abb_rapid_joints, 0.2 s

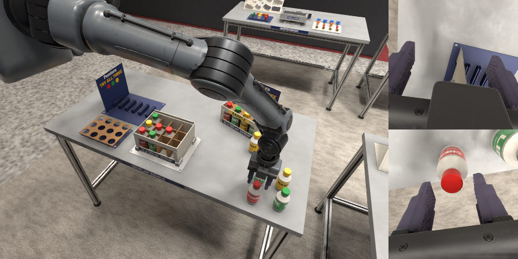R joints 73 72 -124 68 -41 12 -102, 349 -640 129, 0 0 -100, 26 -97 0, 50. L joints 33 2 28 79 -37 -109 28, 576 392 285, 7 0 -100, 32 -95 2, 94. Torso joints 652. Base. Camera -164 -766 826, 56 46 -68, 64 -77 1
T_ROB_R: MoveAbsJ [73.5,72.1,-124.2,68.1,-40.9,11.9,-102.1], vmax, fine, tool0;
T_ROB_R: g_MoveTo 50.0;
T_ROB_L: MoveAbsJ [32.6,2.3,27.7,78.7,-36.8,-109.1,28.5], vmax, fine, tool0;
T_ROB_L: g_MoveTo 94.0;
Set_torso [652.1];
Set_base [0.0,0.0,0.0];

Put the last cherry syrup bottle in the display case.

T_ROB_R: MoveAbsJ [72.9,71.6,-124.1,67.6,-40.4,12.1,-101.8], vmax, fine, tool0;
T_ROB_R: g_MoveTo 10.0;
